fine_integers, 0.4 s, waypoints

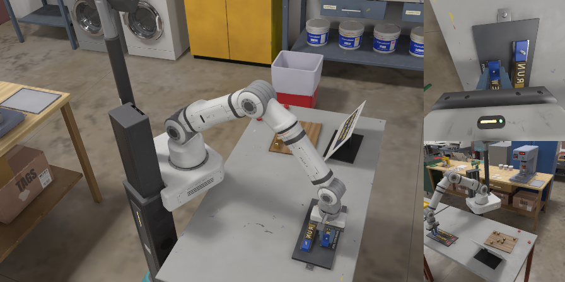R 225 -580 44, 0 -1 -100, -47 88 -1, 22. Base. Camera -589 -1168 1244, 44 66 -61, 79 -60 -9
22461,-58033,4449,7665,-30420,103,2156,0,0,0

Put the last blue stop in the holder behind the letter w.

22577,-58209,4326,7666,-30419,93,1156,2,-1,-2
